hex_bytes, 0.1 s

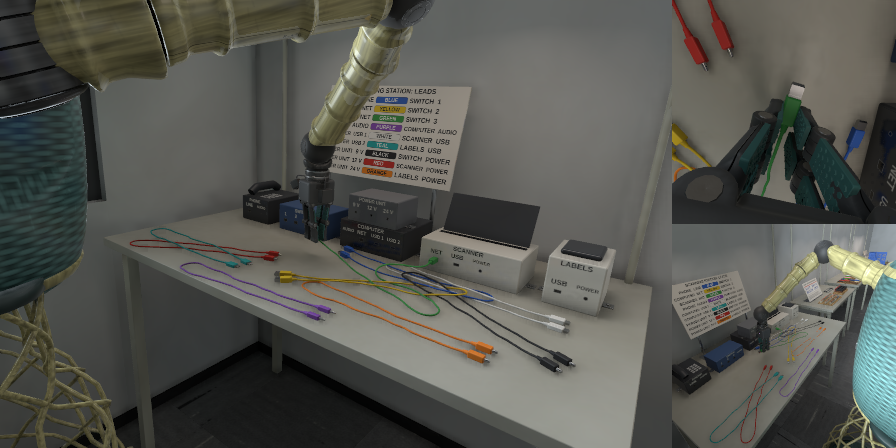R -41 340 1103, 0 100 1, 80 -1 60, 13. Base. Camera 1188, 1 27 96, 100 -4 0

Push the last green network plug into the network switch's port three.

8CC7ED7B58168039AAFEF800800800
